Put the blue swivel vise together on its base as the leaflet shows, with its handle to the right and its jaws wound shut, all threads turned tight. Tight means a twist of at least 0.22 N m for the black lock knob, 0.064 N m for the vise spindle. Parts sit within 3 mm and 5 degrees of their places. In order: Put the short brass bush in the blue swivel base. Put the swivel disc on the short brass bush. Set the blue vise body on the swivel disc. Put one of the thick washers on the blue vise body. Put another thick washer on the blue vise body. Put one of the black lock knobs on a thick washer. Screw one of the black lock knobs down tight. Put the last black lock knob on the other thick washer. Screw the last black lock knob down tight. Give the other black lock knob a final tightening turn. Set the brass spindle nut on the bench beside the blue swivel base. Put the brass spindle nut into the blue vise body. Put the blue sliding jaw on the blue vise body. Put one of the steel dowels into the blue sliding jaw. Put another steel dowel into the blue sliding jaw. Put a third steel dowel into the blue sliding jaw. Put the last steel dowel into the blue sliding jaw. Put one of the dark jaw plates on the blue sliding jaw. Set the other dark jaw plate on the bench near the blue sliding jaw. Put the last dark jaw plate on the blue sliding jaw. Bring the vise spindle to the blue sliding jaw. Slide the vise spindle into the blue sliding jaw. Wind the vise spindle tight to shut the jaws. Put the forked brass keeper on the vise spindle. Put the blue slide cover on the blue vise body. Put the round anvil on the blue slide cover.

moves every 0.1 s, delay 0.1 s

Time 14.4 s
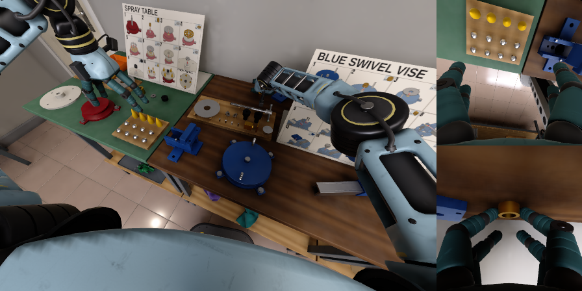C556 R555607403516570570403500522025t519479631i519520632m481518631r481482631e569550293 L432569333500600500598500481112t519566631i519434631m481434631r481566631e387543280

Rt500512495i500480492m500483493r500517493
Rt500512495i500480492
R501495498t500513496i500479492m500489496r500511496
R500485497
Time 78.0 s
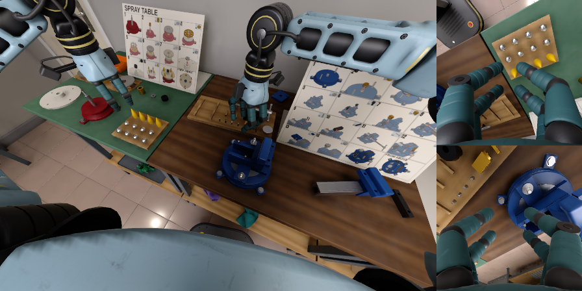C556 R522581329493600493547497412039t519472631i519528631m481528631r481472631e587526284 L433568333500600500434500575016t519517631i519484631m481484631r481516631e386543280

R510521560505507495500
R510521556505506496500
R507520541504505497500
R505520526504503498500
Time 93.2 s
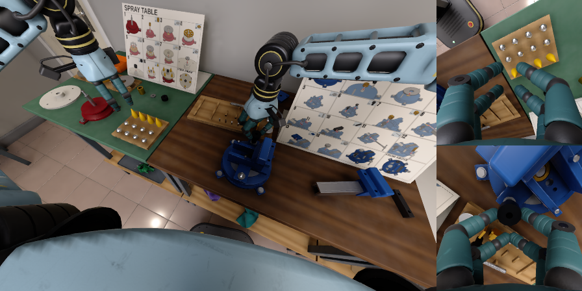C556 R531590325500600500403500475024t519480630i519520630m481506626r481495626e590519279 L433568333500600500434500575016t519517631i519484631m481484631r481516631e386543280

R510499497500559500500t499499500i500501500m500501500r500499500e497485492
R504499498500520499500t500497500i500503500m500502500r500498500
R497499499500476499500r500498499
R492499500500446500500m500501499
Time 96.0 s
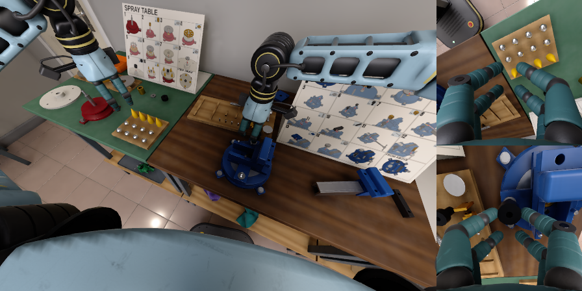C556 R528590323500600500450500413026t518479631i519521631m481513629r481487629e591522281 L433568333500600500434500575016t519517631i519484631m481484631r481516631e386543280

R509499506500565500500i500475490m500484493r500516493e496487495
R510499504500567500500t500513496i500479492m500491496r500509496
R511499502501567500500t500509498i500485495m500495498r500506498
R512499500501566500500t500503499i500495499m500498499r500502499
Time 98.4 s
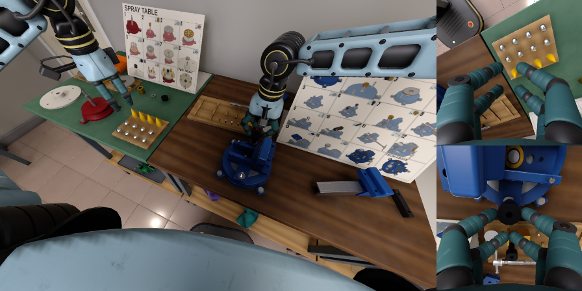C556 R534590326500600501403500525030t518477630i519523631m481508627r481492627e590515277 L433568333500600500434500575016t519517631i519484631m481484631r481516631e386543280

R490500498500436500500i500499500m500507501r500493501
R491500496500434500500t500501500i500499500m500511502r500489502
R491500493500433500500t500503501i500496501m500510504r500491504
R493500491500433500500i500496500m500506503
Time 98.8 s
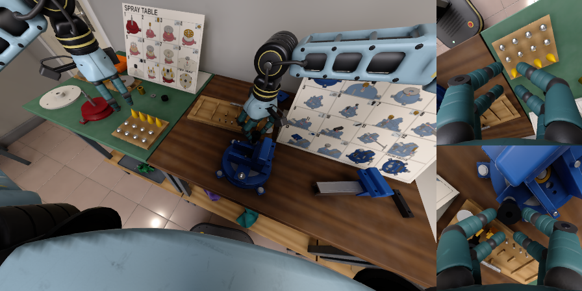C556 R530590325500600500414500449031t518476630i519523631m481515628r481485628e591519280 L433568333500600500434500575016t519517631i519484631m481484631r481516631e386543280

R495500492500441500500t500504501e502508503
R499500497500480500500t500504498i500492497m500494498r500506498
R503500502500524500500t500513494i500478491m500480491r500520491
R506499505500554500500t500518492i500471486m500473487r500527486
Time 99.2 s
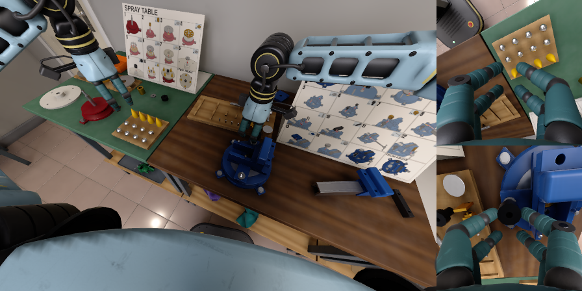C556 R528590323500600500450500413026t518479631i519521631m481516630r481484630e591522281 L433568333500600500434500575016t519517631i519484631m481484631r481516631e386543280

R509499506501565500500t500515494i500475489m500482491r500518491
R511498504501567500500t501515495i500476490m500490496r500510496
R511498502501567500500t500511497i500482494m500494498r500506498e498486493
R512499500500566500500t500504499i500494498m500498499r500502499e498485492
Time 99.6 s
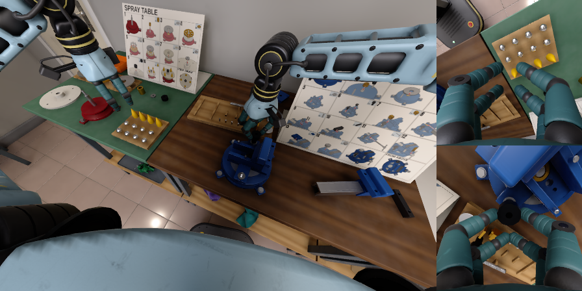C556 R531590325500600500406500465024t518480630i519520630m481506626r481494626e591519279 L433568333500600500434500575016t519517631i519484631m481484631r481516631e386543280

R511499498500559500500t500499500i500501500m500501500r500499500
R504499499500520500500t500497500i500503500m500503500r500497500
R497499499500476500500
R492499500500446500500
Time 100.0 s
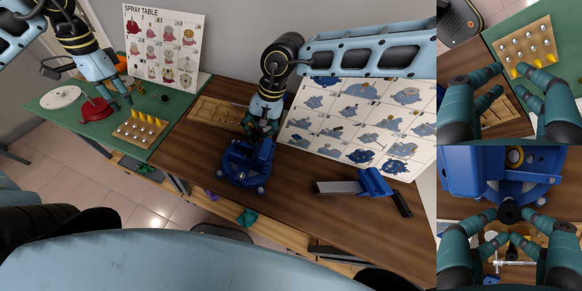C556 R534590326500600501403500525030t518477630i519523631m481508626r481492627e590515277 L433568333500600500434500575016t519517631i519484631m481484631r481516631e386543280

R490500498500436500500t500501500m500502500r500498500
R490500496500434500500i500499500m500508502r500492502
R491500493500433500500i500499500m500509502r500491502
R493500491500433500500t500500501m500510503r500491503
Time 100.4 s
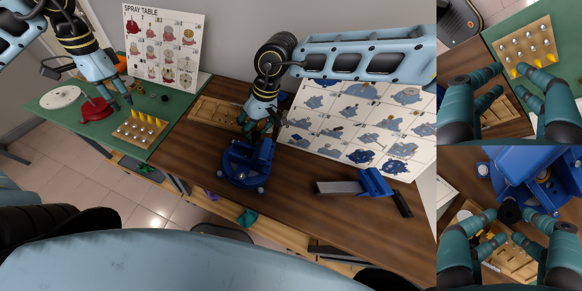C556 R530590325500600500414500449030t518477630i519523631m481512627r481488627e591519280 L433569333500600500434500575016t519517631i519484631m481484631r481516631e386543280

R494500491500437500500m500506502r500494502
R497500493500457500500
R499499496500479500500
hold
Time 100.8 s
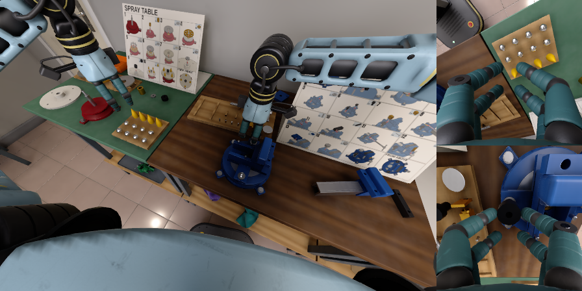C556 R528590323500600500465500406030t518477631i519523631m481519629r481481630e592523281 L433568333500600500434500575016t519517631i519484631m481484631r481516631e386543280

hold
R501500499
R501500499500504501500t500504500i500496501m500500502r500500502e499497499
R503500502500523500500t500510497i500485496m500488497r500512497
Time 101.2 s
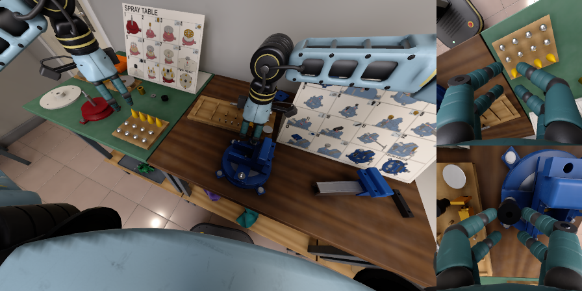C556 R528590323500600500467500406030t518477631i519523631m481519630r481480630e592524281 L433568333500600500434500575016t519517631i519484631m481484631r481516631e386543280

R505499505500545500500t500520492i500471487m500474488r500527488
R507500506500560500500t500524488i500465481m500468482r500532482
R509499505501566500500t501519492i500471486m500483491r500517491
R511499503500567500500t501517494i500475489m500491496r500509496
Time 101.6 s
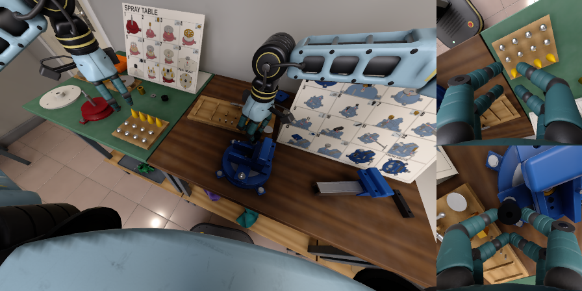C556 R530590325500600500422500437024t518480630i519520631m481505625r481495625e591521280 L433568333500600500434500575016t519517631i519484631m481484631r481516631e387543279

R512499501500567500500t501512497i500482494m500495498r500505498
R512499499500567500500t500504499i500494498m500498499r500502499e497485493
R510499497500559500500t499499500i500501500m500501500r500500499
R504499498500520500500t499497500i500503500m500503500r500498500
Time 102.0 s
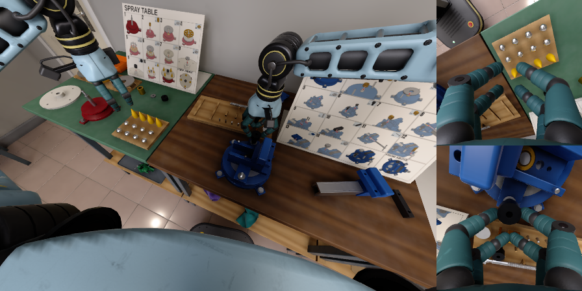C556 R533590326500600500400500506025t518480631i519521631m481506626r481494626e591517278 L433568333500600500434500575016t519517631i519484631m481484631r481516631e386543279

R496499499500476500500r500498500
R492500500500446500500
R490500498500435500500t500500499
R491500496500433500500t501501500i500499500m500507502r500492502
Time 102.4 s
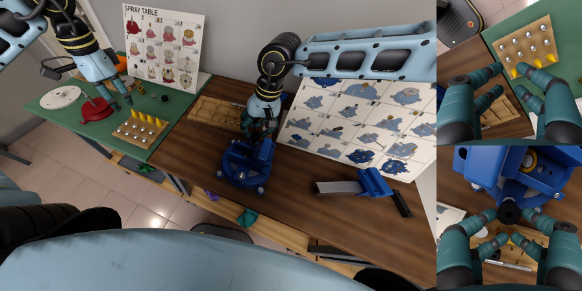C556 R532591326500600500401500488031t517477631i519524631m481509626r481492626e590517279 L433569333500600500434500575016t519517631i519484631m481484631r481516631e386543280

R491499493501433500500t501504500i500495500m500510505r500489505
R493499492501434500500t501503501
R495500491500442500500t500499500i500499500r500495503
R499500496500480500500t500508498i500487496m500490497r500511497
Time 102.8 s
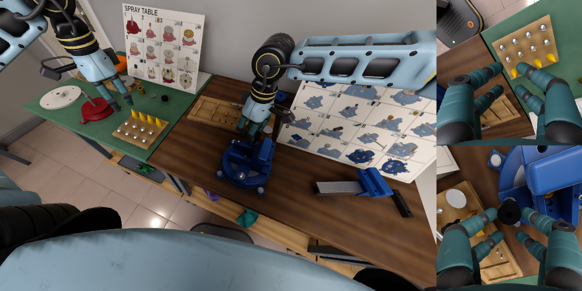C556 R529590324500600501442500418028t519478631i519522631m481517630r481482630e591522281 L433569333500600500434500575016t519517631i519484631m481484631r481516631e386543280

R503500502500524500500t500515494i500475490m500477490r500523490e497495499
R507499506500554500500t500518493i500472487m500474487r500526487
R509499506500564500500t500517494i500474489m500483492r500517492
R510499504500566500500t500513496i500479492m500492497r500508497
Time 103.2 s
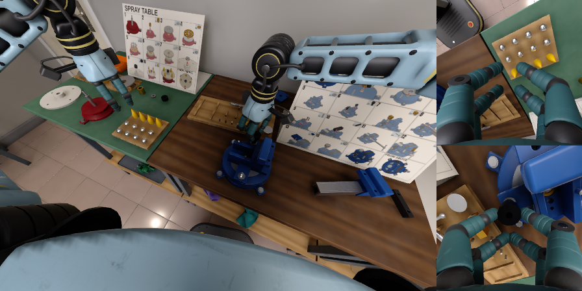C556 R530591325500600500422500437024t518480630i519520631m481506626r481495626e591521281 L433569333500600500434500575016t519517631i519484631m481484631r481516631e386543280

R511499502501567500500t500509498i500486496m500496499r500504499
R512499500501567500500t500503499i500495499m500498499r500502499e498486492
R510499498500559500500t500499500i500501500m500501499r500499499e498486492
R504499499500520500500t500497499i500503499m500503499r500497499
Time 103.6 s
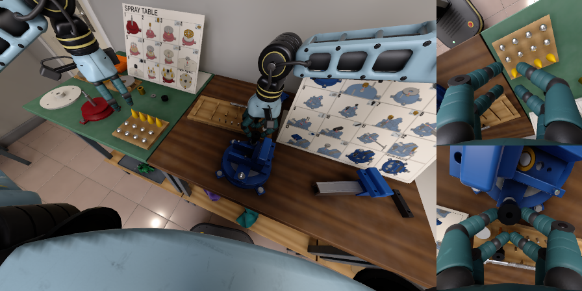C556 R533590326500600501401500515026t518479631i519521631m481507627r481494627e591517278 L433569333500600500434500575016t519517631i519484631m481484631r481516631e386543280

R497500500500476500500t500497500
R492500499500446500500i500502500m500502500r500498500
R490500498500436500500t500500501i500501500m500503501r500497501
R490499496500434500500i500500501m500509503r500490503
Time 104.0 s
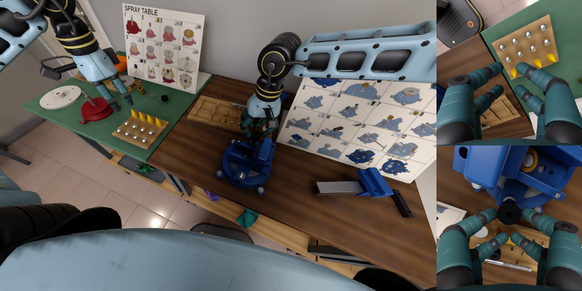C556 R532590326500600500401500488031t518476630i519524631m481509626r481491626e591517278 L433569333500600500434500575016t519517631i519484631m481484631r481516631e386543280

R491499494500433500500t500504500i500496500m500510504r500490504
R493500492500433500500t500504500m500508504
R495500491500441500500t500502500m500502502r500499502
R499500496500480500500t500509497i500485495m500487496r500513496e500501500
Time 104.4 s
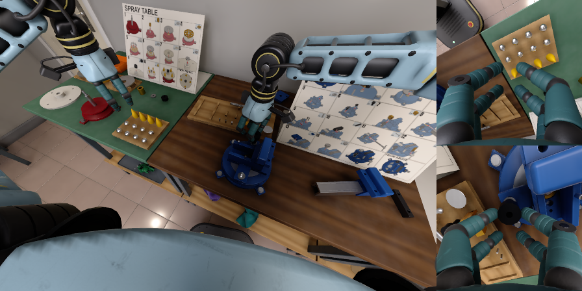C556 R529590324500600500442500418028t518479631i519523631m481518630r481482630e591522281 L433569333500600500434500575016t519517631i519484631m481484631r481516631e386543280

R503500502500524500500t500516494i500474489m500475489r500525489
R506500505500554500500t500517493i500473488m500476488r500524488
R509499505501565500500t500516495i500476491m500486494r500513494
R511499504501567500500t500513496i500481493m500493497r500507497
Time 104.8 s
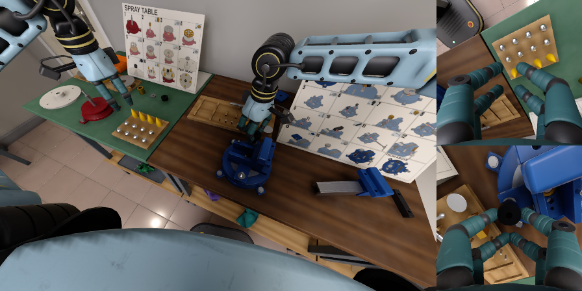C556 R530590325500600500422500437024t518480630i519520630m481506626r481495626e591521281 L433568333500600500434500575016t519517631i519484631m481484631r481516631e386543280

R511499502500567500500t500509498i500487496m500496499r500504499
R511499500500567500500t500503499i500495499m500499499r500502499
R510499498500559500500t500499500i500501500m500501500r500500499e498487493
R504499499501520500500t500497500i500503500m500503500r500498500
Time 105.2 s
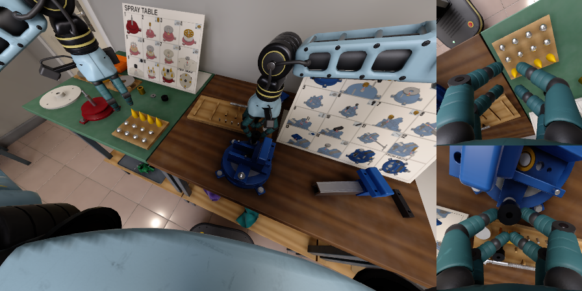C556 R533590326500600500401500516026t518479631i519521631m481507627r481494627e591517279 L433568333500600500434500575016t519517631i519484631m481484631r481516631e386543280

R497500500500476500500r500497500
R492500499500446500500r500498500
R490500498500435500500i500499500
R490500496500433500500m500506501r500494501
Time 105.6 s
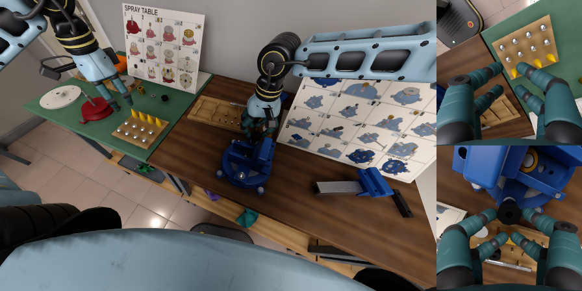C556 R533590326500600500400500499031t518477631i519524631m481509627r481491627e591517279 L433568333500600500434500575016t519517631i519484631m481484631r481516631e387543280

R491499493500433500500t501504500i500495500m500510504r500490504
R493499492500434501500t501505499i500493498m500502502r500498502
R495499491500442501500t501512496i500482494m500488496r500512496e503508503
R499500496500480500500t500518493i500472487m500473487r500526487e500501501
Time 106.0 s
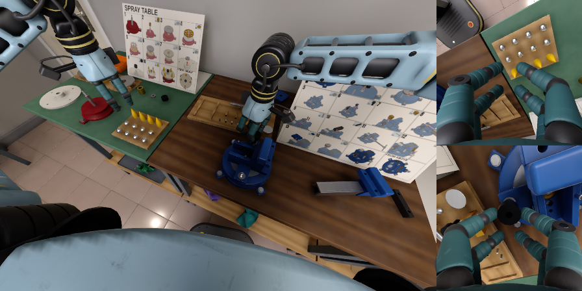C556 R529590324500600500442500419027t519479631i519522631m481515630r481486629e591522281 L433568333500600500434500575016t519517631i519484631m481484631r481516631e387543280

R503500502500524500500t500516494i500474489m500478489r500522489e497494499
R507500506500554500500t500515495i500477491m500487494r500513494
R509499506500564500500t500512496i500481493m500491496r500509496
R511499504500566500500t500510498i500484495m500493498r500506498
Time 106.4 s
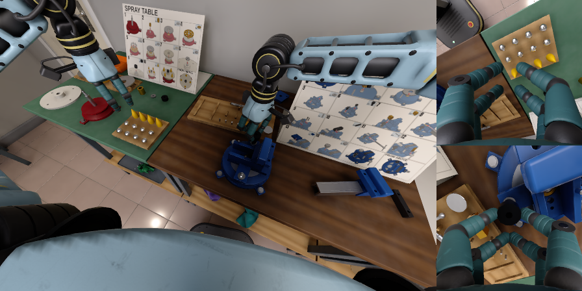C556 R530591325500600500422500437024t519480630i519520630m481506627r481495627e591521281 L433569333500600500434500575016t519517631i519484631m481484631r481516631e386543280

R511500502500567500500t500506499i500489497m500496499r500504499
R512499499501567500500t500502499i500496499m500498499r500502499
R510500498500559500500t500499499i500501499m500501499r500500499
R504500498500520500500t500497499i500503499m500503499r500498499
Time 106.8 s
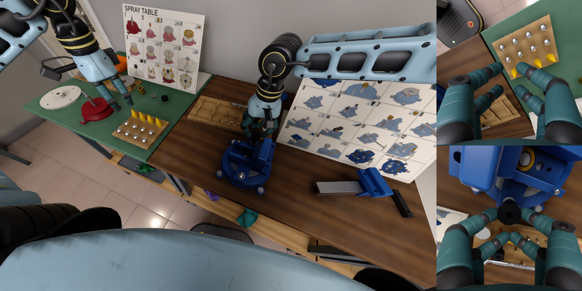C556 R533591326500600500400500506026t519479631i519521631m481506628r481494628e591518278 L433569333500600500434500575016t519517631i519484631m481484631r481516631e386543280

R497500500500476500500t500497500i500503500r500497500
R492499500500446500500m500502500
R490500498500436500500t500500501i500500501m500508501r500492501e497510507
R490499496501434500500m500511503r500489503
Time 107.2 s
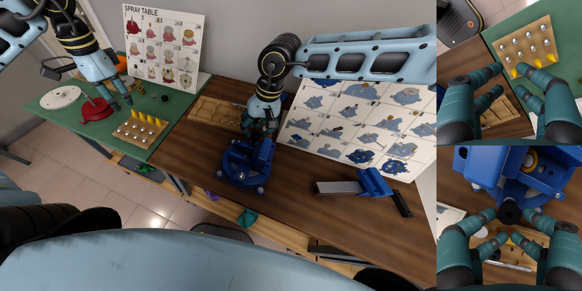C556 R533591326500600500400500499032t519476630i519524630m481509627r481491627e591519279 L433569333500600500434500575016t519517631i519484631m481484631r481516631e386543280

R491499493501433500500t500503501i500496501m500509504r500491504
R493499491500433500500t500504500i500495500
R495500491500441500500t500501500i500498499r500498501
R499500497500480500500t500509497i500486495m500487496r500513496
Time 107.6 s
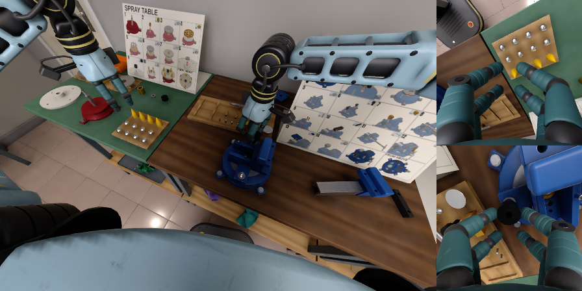C556 R529590324500600500434500425028t519478631i519522631m481519630r481482631e591522281 L433568333500600500434500575016t519517631i519484631m481484631r481516631e387543280

R503500502500524500500t500516494i500474489m500475489r500525489
R506500506500554500500t500519493i500471487m500473487r500527487
R509500506500565500500t500517494i500473489m500483492r500517492e496488496
R510499504500567500500t500514495i500478491m500492496r500508496
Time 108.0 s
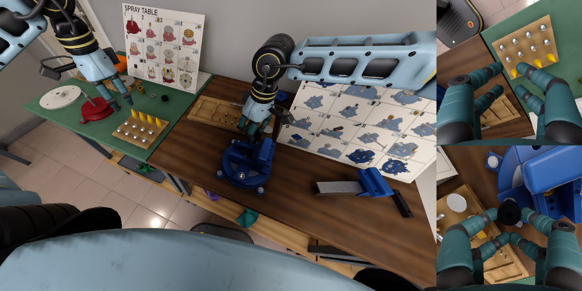C556 R530591325500600500422500437024t519480630i519520631m481506626r481495626e591522281 L433568333500600500434500575016t519517631i519484631m481484631r481516631e386543280

R511499502500567500500t500509497i500485495m500495498r500505498
R512499500501566500500t500503499i500495499m500498499r500502499
R511499498501559500500t500499500i500501500m500501500r500499500
R504499499500520500500t500497500i500503500m500503500r500497500
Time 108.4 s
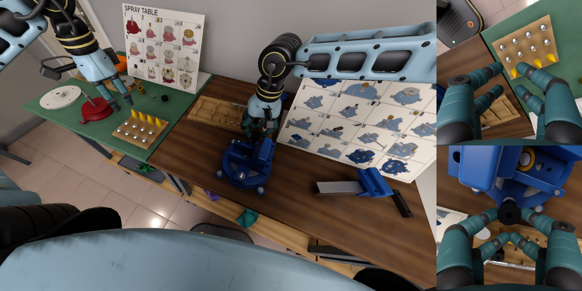C556 R533591326500600501401500515026t519479630i519521631m481506627r481494627e591517278 L433569333500600500434500575016t519517631i519484631m481484631r481516631e386543280

R497500500500476500500t500497500
R492500500500446500500
R490500498500436500500m500508501r500492501
R490500495500433500500t500501500i500499500m500508502r500492502
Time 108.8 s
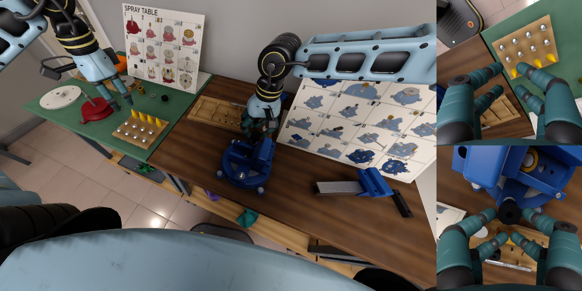C556 R532591326500600500401500488032t518476630i519524631m481509627r481491627e591518279 L433569333500600500434500575016t519517631i519484631m481484631r481516631e386543280

R491500493500433500500m500510503r500490503e500510505
R493500491500433500500i500499500m500509503r500491503e501508504
R494499491500438500500t500500501i500501500m500507502r500493502
R497499493500457500500i500501500m500505501r500495501
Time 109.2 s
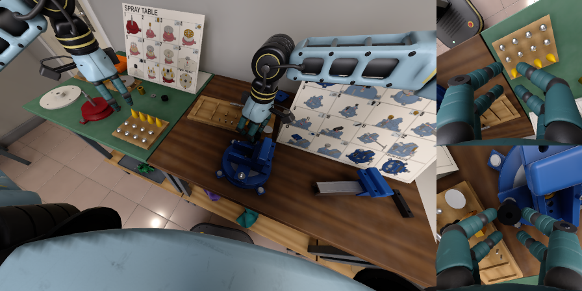C556 R529591324500600500443500418030t519477630i519523631m481519630r481481630e591522281 L433569333500600500434500575016t519517631i519484631m481484631r481516631e386543280

hold
hold
R501500499500499500500
hold
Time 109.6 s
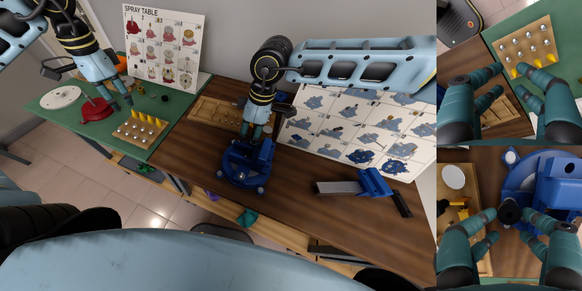C556 R528591323500600500467500406031t518477631i519524631m481523631r481477631e592524281 L433569333500600500434500575016t519517631i519484631m481484631r481516631e386543280

Rr500499501
R501500499500504500500t500504500i500495500m500496501r500504501
R502499502501523500500t500507498i500490498m500491498r500509498
R505499505501545500500t500504500i500496500m500497500r500504500
R507499506500560500500t500507498i500490497m500491497r500510497
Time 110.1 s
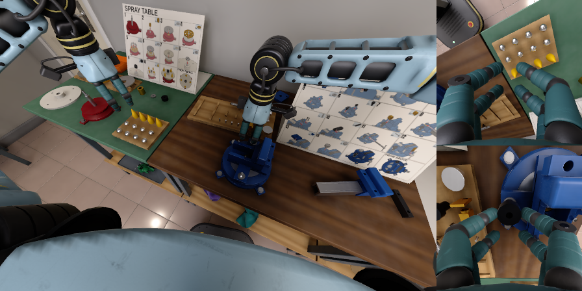C556 R528591323500600500464500407028t518478631i519522631m481522631r481478631e592523281 L433569333500600500434500575016t519517631i519484631m481484631r481516631e386543280

R509499506500566501500t500515494i500478491m500482492r500519492
R510500504500567500500t500517493i500473488m500478490r500522489e497488495
R511499502500567500500t500512496i500482493m500489495r500511495
R511499499500566500500t500503499i500494498m500504502r500496502
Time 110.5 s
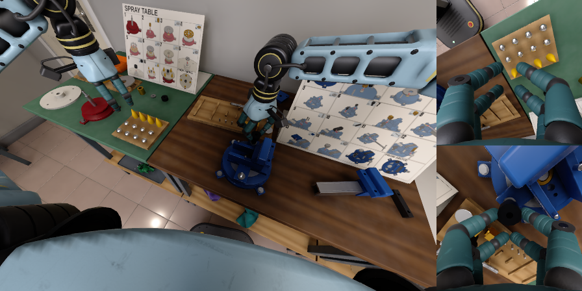C556 R530591325500600500411500455024t518480631i519521631m481508627r481492627e591520280 L433569333500600500434500575016t519517631i519484631m481484631r481516631e386543280

R510499498500559500500t500498501i500502500m500510504r500490504
R504499499500520500500t500496500i500504500m500512503r500488503
R497499500500476500500
R492500499500446500500r500494501
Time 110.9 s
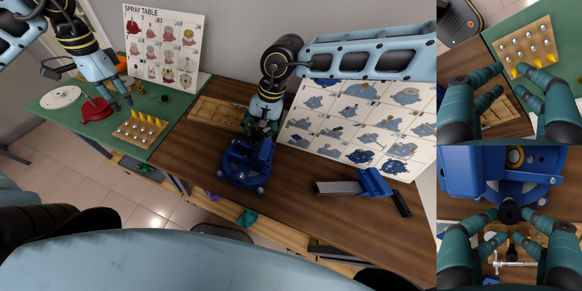C556 R534591326500600500404500529029t518478631i519523631m481513629r481487629e591517278 L433569333500600500434500575016t519517631i519484631m481484631r481516631e386543280

R490500497500436500500i500499500m500505501r500494501
R490500496501434500500i500499500m500504501r500495501
R491500494501433500500t500504501i500496501m500500502r500499502
R493500492500433500500t500504500i500496500e501509504
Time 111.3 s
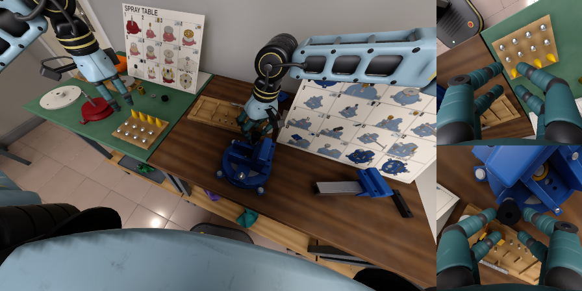C556 R531591325500600500409500458032t518476631i519524631m481520630r481480630e591521280 L433569333500600500434500575016t519517631i519484631m481484631r481516631e386543280

R495499491500441500500t500504500i500496500r500502501
R499499496500480500500t500508497i500485495m500488496r500513496
R503500502500524500500t500517493i500473488m500476488r500525488
R507500506500554500500t500518492i500471486m500475487r500525487
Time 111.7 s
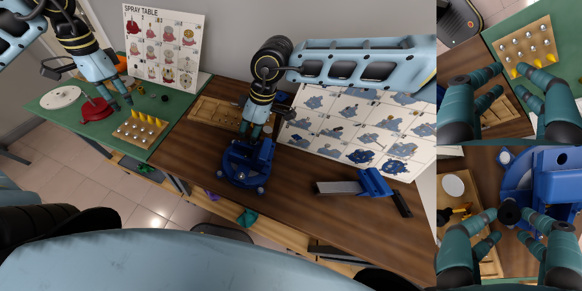C556 R528591323500600500454500411027t518479631i519522631m481518631r481482631e592523281 L433569333500600500434500575016t519517631i519484631m481484631r481516631e386543280

R509499506500565500500t500517494i500474489m500485493r500515493
R510499504500567500500t500514496i500478492m500494498r500506498e498488494
R511499502501567500500t500510497i500484495m500496499r500504499e498486493
R512499500501567500500t500503499i500495498m500499499r500502499e499486492
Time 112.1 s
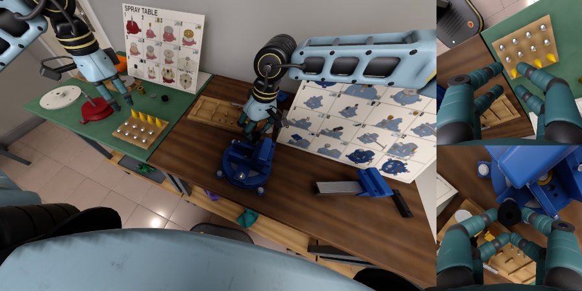C556 R531591325500600500407500464024t518480630i519520631m481506626r481494626e591520280 L433569333500600500434500575016t519517631i519484631m481484631r481516631e386543280

R510499498500559500500t500499500i500501500m500501499r500500499
R504499499500520500500t500497500i500503500m500503500r500497500
R497499500500476500500
R492500499500446500500m500501500r500498500
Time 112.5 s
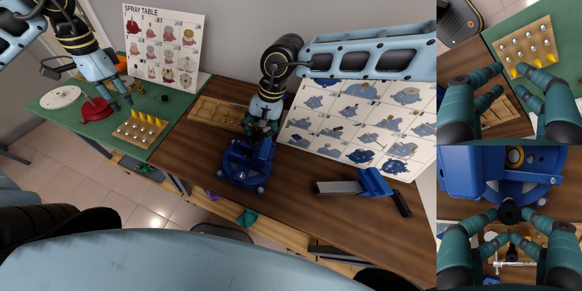C556 R534591326500600500404500529028t518478631i519523631m481508626r481493626e591516278 L433568333500600500434500575016t519517631i519484631m481484631r481516631e386543280

R490500497500435500500i500499500
R490500496500433500500t500501500i500499500
R491500494500433500500t501504501i500495500m500510505r500490505
R493500492500434500500i500496500
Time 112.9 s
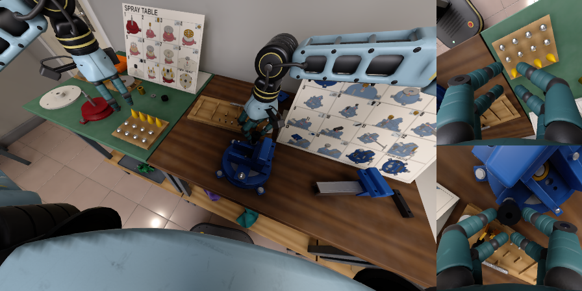C556 R531591325500600500409500458030t518477631i519523631m481509626r481491626e591521280 L433569333500600500434500575016t519517631i519484631m481484631r481516631e386543280

R495499491500441500500t500503499i500494498m500502502r500498502e502507502
R499499496500480500500t500510496i500482493m500486495r500515494
R503500502500524500500t500514494i500476490m500478490r500523490
R506499506500554500500t500512496i500481493m500485494r500515494
